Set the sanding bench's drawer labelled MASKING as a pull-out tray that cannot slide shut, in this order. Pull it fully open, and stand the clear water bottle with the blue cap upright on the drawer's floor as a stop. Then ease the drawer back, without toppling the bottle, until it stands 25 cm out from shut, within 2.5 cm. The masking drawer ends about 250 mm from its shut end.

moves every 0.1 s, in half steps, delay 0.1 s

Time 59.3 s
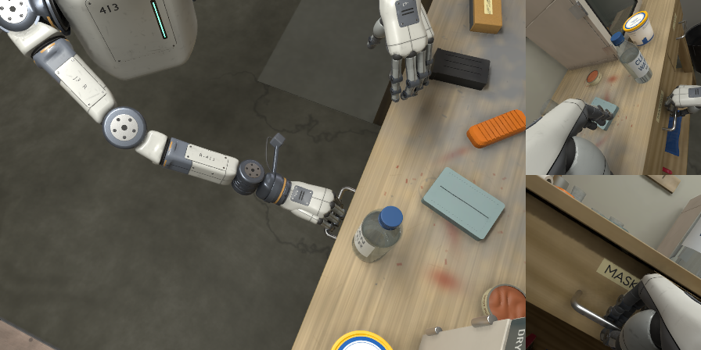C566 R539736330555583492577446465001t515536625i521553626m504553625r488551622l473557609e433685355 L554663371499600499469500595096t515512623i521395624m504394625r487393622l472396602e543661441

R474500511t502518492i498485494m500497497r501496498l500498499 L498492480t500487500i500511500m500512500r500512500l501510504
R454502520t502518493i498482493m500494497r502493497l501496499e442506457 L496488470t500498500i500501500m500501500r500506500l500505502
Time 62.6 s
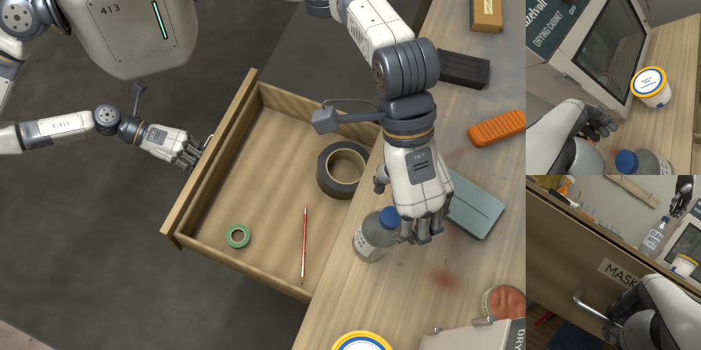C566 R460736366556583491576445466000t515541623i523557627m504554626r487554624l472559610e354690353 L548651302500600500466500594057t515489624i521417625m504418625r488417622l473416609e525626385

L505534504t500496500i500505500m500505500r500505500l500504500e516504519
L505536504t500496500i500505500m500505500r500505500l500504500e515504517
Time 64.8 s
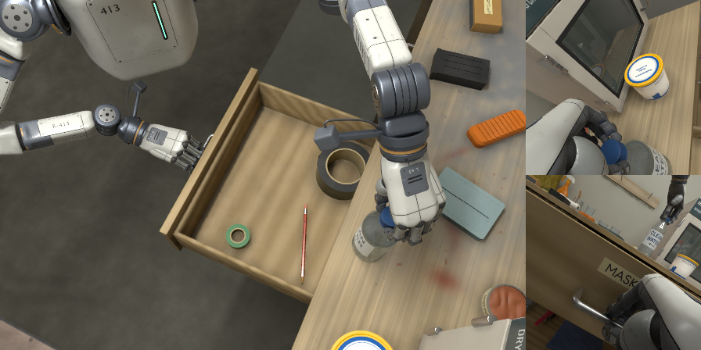C566 R460736366556583491576445466000t515541623i523557627m504554626r487554624l472559610e354690353 L550663303500600500466500594025t516474624i521435625m504432626r488439622l472437609e530629390

Lt500482495m501508497
Lt501479493i500512496m501509497
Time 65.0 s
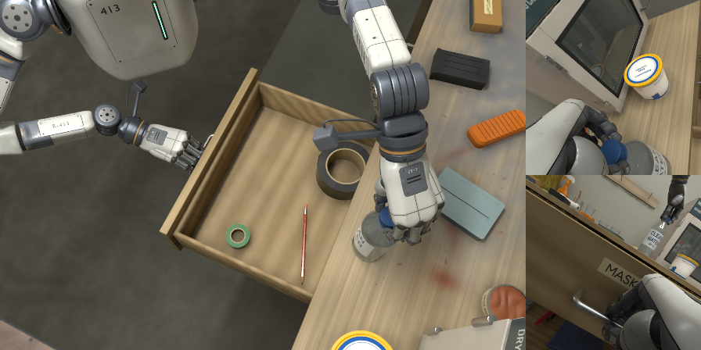C566 R460736366556583491576445466000t515541623i523557627m504554626r487554624l472559610e354690353 L549662303500600500466500594025t516474624i521435625m503432626r488439622l472437609e530629390

Lt501476492i499513496
Lt502475492i499514496m501510497
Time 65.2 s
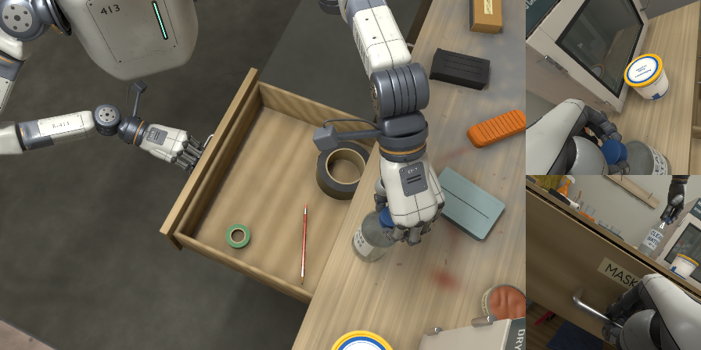C566 R460736366556583491576445466000t515541623i523557627m504554626r487554624l472559610e354690353 L549662303500600500466500594025t515474624i521435625m504432626r488439622l472437609e530629390

Lt502475491i499515495m500511496
L497492502
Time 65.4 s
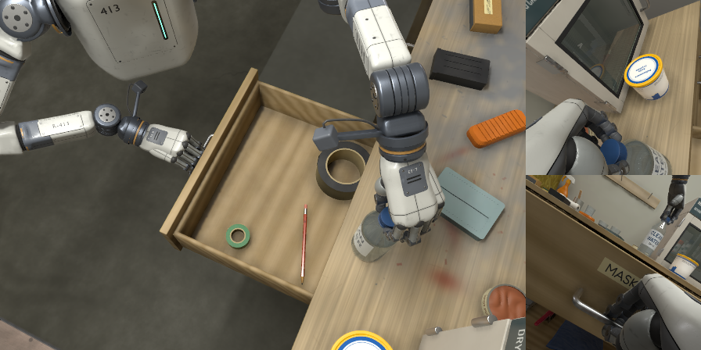C566 R460736366556583491576445466000t515541623i523557627m504554626r487554624l472559610e354690353 L549662303500600500466500594025t515473624i521435625m504432626r488439622l472437609e530629390

L495488503
L490478503
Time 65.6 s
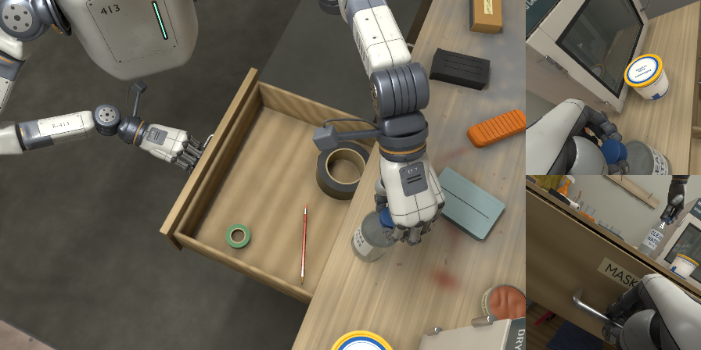C566 R460736366556583491576445466000t515541623i523557627m504554626r487554624l472559610e354690353 L549662303499600500466500594024t515473624i521436625m504432626r488439622l472437609e530629390

L487468505
L478464510
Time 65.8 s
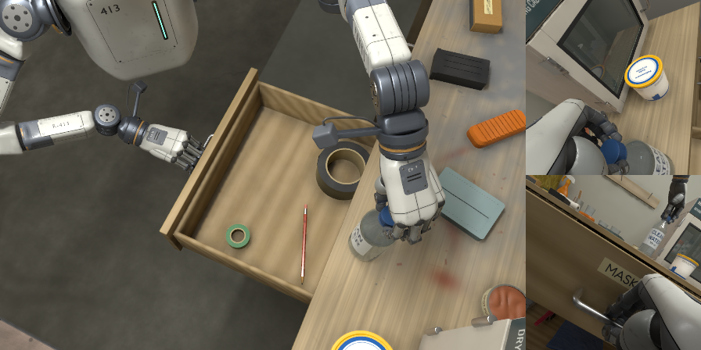C566 R460736366556583491576445466000t515541623i523557627m504554626r487554624l472559610e354690353 L549661303499600500466500594024t515473624i521436625m503432626r488439622l472437609e530628390

L464462518
L448470526500502500500
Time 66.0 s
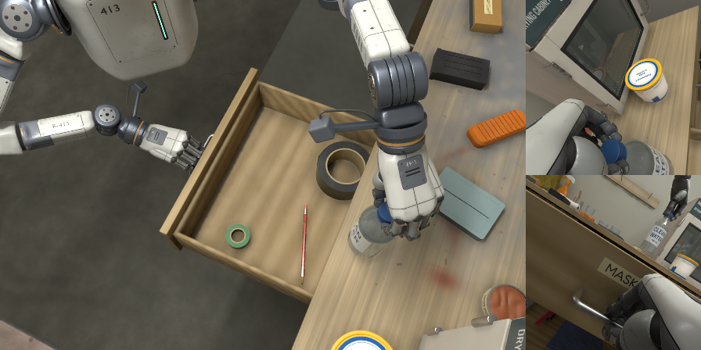C566 R460736366556583491576445466000t515541623i523557627m504554626r487554624l472559610e354690353 L547657304499600500466500594024t515473624i521436625m503432626r488439622l472437609e530626391

L433480532500504500500
L424490537502506499500
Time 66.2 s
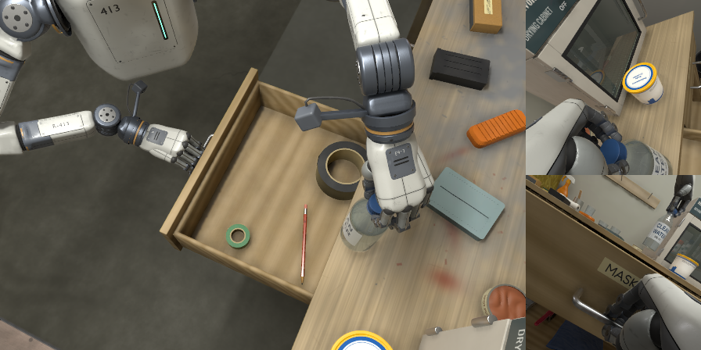C566 R460736366556583491576445466000t515541623i523557627m504554626r487554624l472559610e354690353 L542654306499600500467500594024t515473624i521436625m503432626r488439622l472437609e530624394

L418496539502506499500
L420506538500504500500
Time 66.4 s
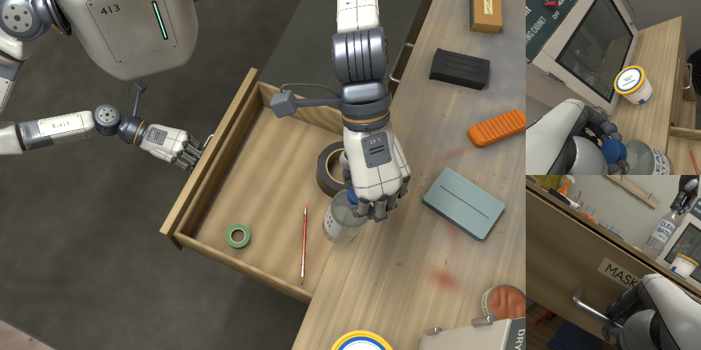C566 R460736366556583491576445466000t515541623i523557627m504554626r487554624l472559610e354690353 L536653309500600500468500595024t515473624i521436625m503432626r488439622l472437609e532623398

L428516535500504500500
L438532529
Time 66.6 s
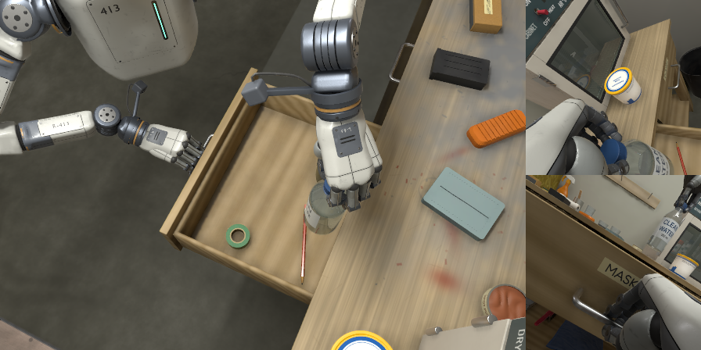C566 R460736366556583491576445466000t515541623i523557627m504554626r487554624l472559610e354690353 L525654314500600500470500596024t515473624i521436625m503432626r488439622l472437609e533622401

L449548523
L460562519
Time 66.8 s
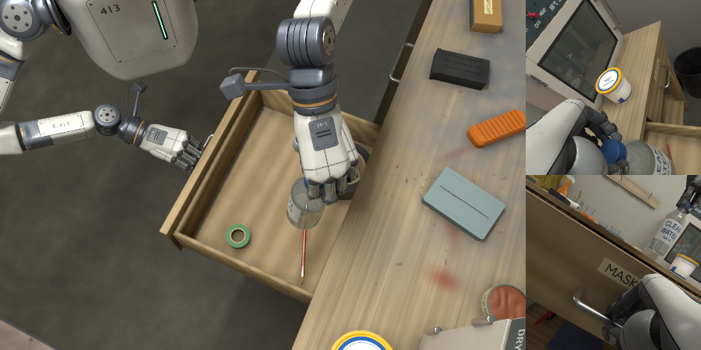C566 R460736366556583491576445466000t515541623i523557627m504554626r487554624l472559610e354690353 L518658317500600500472500596024t515473624i521436625m503432626r488439622l472437609e534622403

L465570516
L470576515e505508501
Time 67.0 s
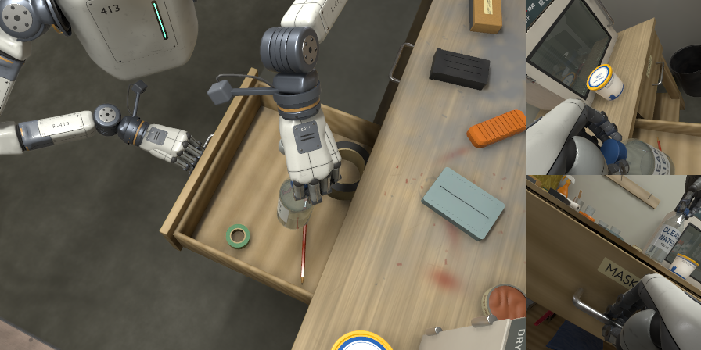C566 R460736366556583491576445466000t515541623i523557627m504554626r487554624l472559610e354690353 L514665319500600500472500596024t515473624i521436625m503432626r488439622l472437609e535623404

L475574512e503506498
L480572509e503510494
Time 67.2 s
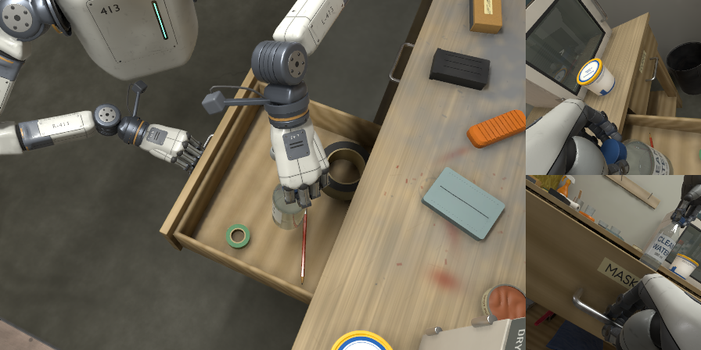C566 R460736366556583491576445466000t515541623i523557627m504554626r487554624l472559610e354690353 L511673320500600500472500596024t515473624i521436625m503432626r488439622l472437609e536624404

L485570506e499506491
L491564505500502500500m502512495e497504490
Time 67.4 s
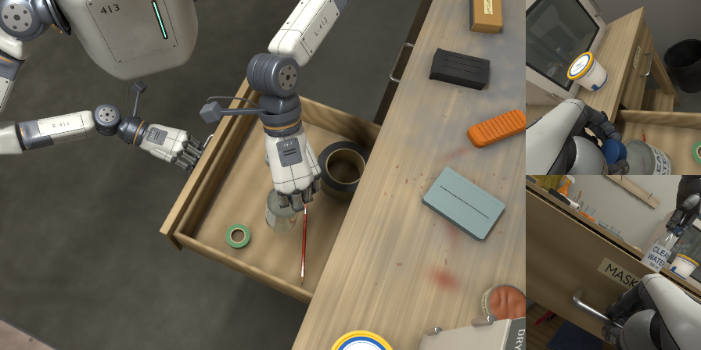C566 R460736366556583491576445466000t515541623i523557627m504554626r487554624l472559610e354690353 L509682321500600500472500596024t515473624i521436625m503432626r488439622l472437609e536625403

L495554503
L497544502
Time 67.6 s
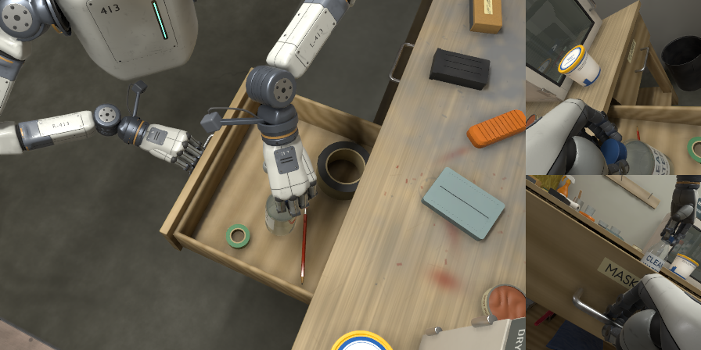C566 R460736366556583491576445466000t515541623i523557627m504554626r487554624l472559610e354690353 L508689322499600500472500596024t515473624i521436625m504432626r488439622l472437609e536626402

L498530501
L498520501
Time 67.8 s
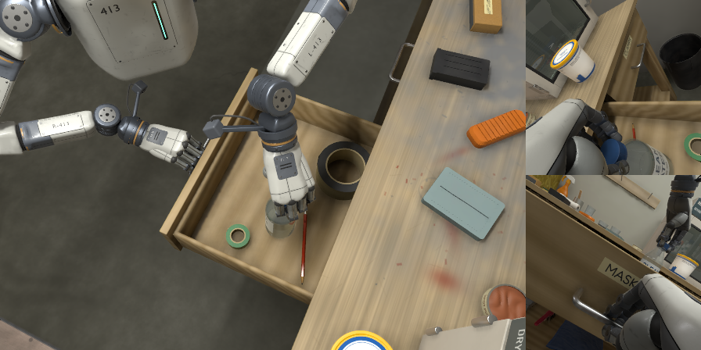C566 R460736366556583491576445466000t515541623i523557627m504554626r487554624l472559610e354690353 L508695322499600500473500596024t515473624i521436625m505432626r488440622l472437609e536627401

L498510501
L498504501e495492496
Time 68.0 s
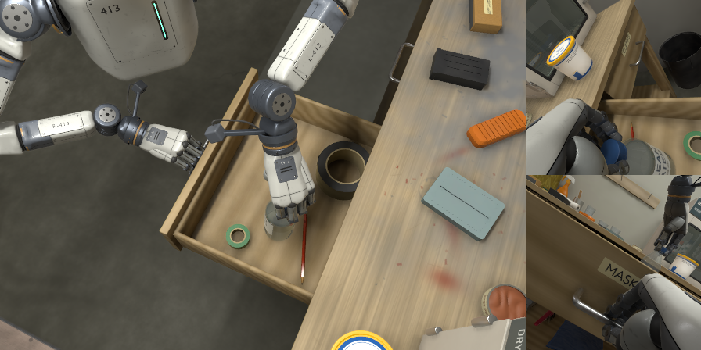C566 R460736366556583491576445466000t515541623i523557627m504554626r487554624l472559610e354690353 L508697322499600500473500596024t515473624i521436625m505432626r488440622l472437609e536628400

L498500501e493486495
L498500501e494490497
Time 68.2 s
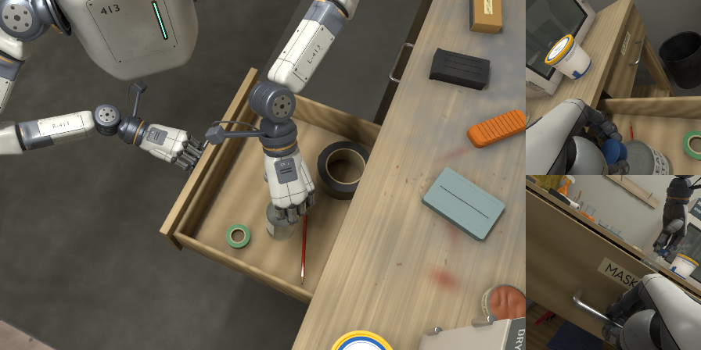C566 R460736366556583491576445466000t515541623i523557627m504554626r487554624l472559610e354690353 L508699322499600500473500596024t515473624i521436625m505432626r488440622l472437609e535628400

hold
hold
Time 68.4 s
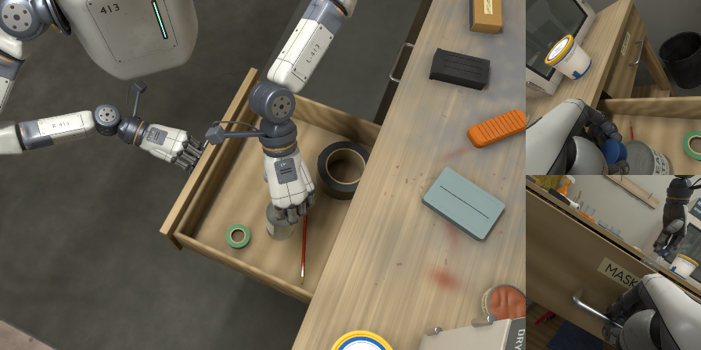C566 R460736366556583491576445466000t515541623i523557627m504554626r487554624l472559610e354690353 L508699322499600500473500596024t515473624i521436625m505432625r488440622l472437609e535627400

hold
R484502509t502520491i497479492m501493496 Lt501482495i499510497m500508497
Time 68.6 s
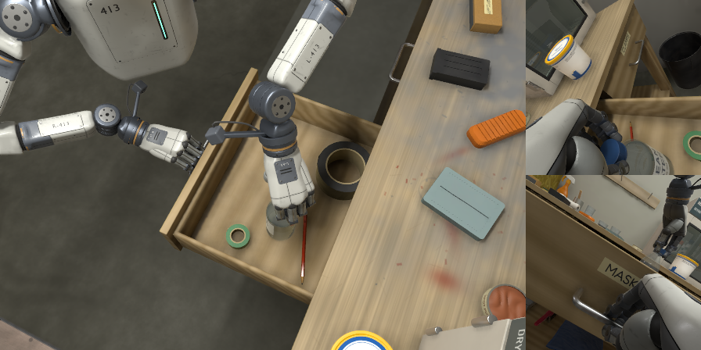C566 R460736366556583491576445466000t515541623i523557627m504554626r487554624l472559610e354690353 L508699322499600500473500596024t515473624i521436625m505432625r488440622l472437609e535627400

R486502508t503526486i496476489m501491495r502491496l501495499 L497498502t500495499i500503499m500502499
R490502506t503527485 L497492502t500501500i500499500m500499500r500499500l500499500
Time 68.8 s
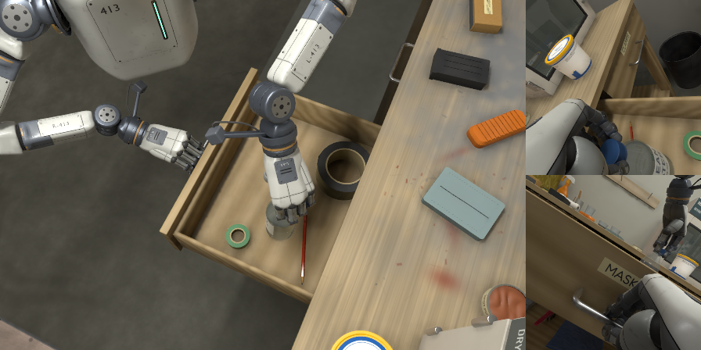C566 R460736366556583491576445466000t516541623i525557627m504554626r487553624l472559610e354690353 L508699322499600500473500596025t515473624i521436625m505432625r488440622l472437609e535627400

R492502507i491477490 L498486501t500503500i500497500m500497500r500496500l500496500
R497500502i495477490 L498474501t500505500i500494500m500495500r500493500l500493500
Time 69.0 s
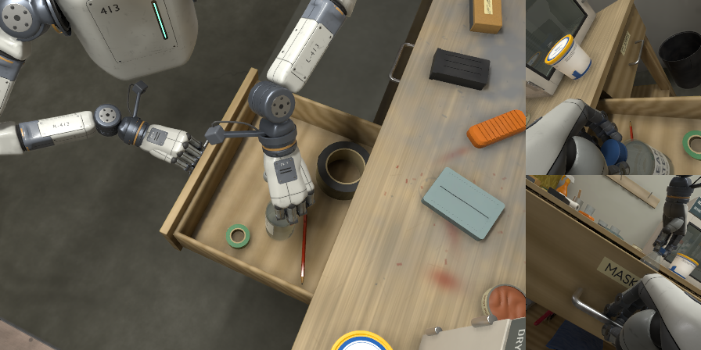C566 R460737366555583491576445466000t516542623i524556627m504553625r487553623l473559610e354690353 L508699322499600500473500596027t515475624i522435625m505431626r488439622l472437609e535626400

R499500498r501493497 L499462503t500517500i500481500m500483500r500483500l499480500
R506500494t504527486 L503460510t500528499i500472500m500480500r500474501l500473498
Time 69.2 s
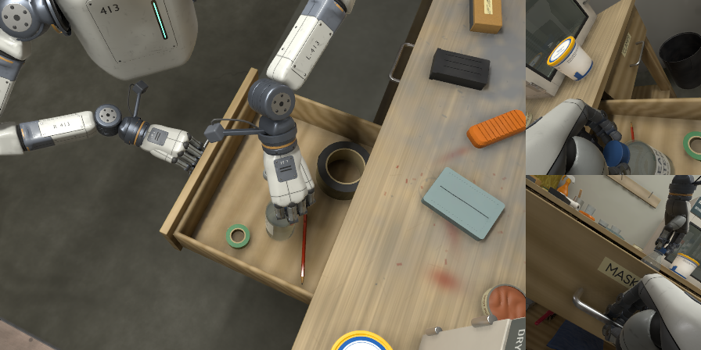C566 R461737366555583492577445466000t515542623i522555627m504552625r488552623l472559610e355690353 L508696322500600500473500596032t515477624i521432625m505429626r488436622l472433609e535625401

R516500491 L507458517t500531499i500467499m500474501r500463500l500472494
R526498485i498480491m500496498r500496498 L512462528m500478499
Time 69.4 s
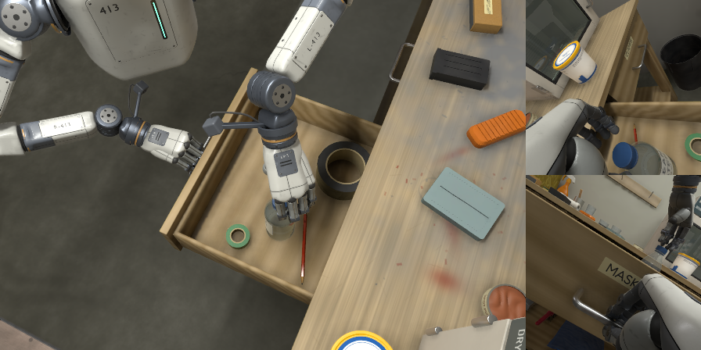C566 R461737366555583492577446466000t515541623i521553626m504550624r488550622l472557610e355690353 L508692323500600500473500596061t515492625i522416626m505416626r488421622l471417610e535624403

R536494479t504528485i499484492m500497498r500497499l500498499 L518466538l501491496
R546490475t504529486i498486494m501496499l500498499 L522472545r500495499
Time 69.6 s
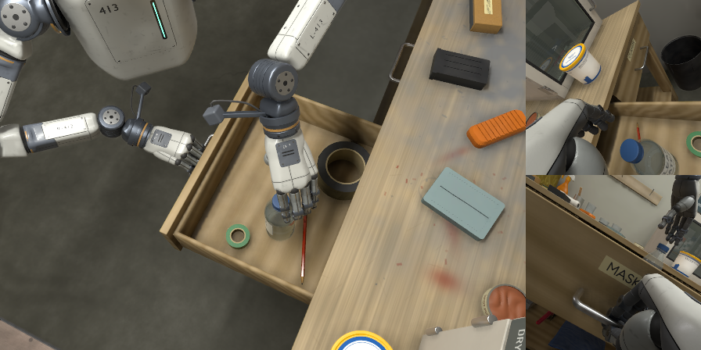C566 R462737365555583493577446465000t515541623i521550625m504548622r488547621l473555610e357691352 L509688324500600500473500596091t515507624i522398625m505403627r488402623l472404606e536623407

R551488472i498484493m501497499 L526474548
R554488473r500499500e547500473 L526474548l500498499
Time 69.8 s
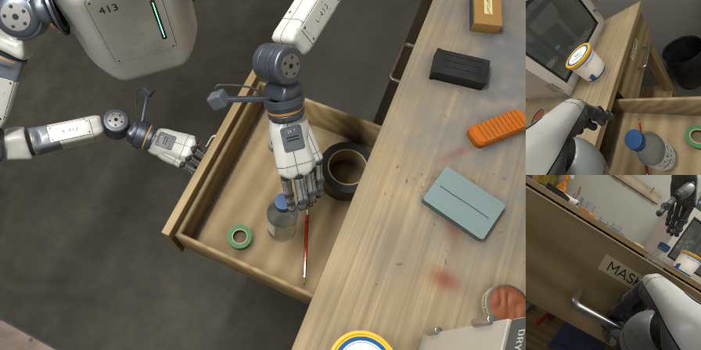C566 R465738364555584493577447465000t514540623i521547624m504547622r488545620l473554609e360692351 L510684329500600499473500596096t515512623i522396625m505394625r488394622l472399604e538623413

R552488474i496486493 L523476547l500498499
R551488472i498485492r500499500 L521478543l499498499
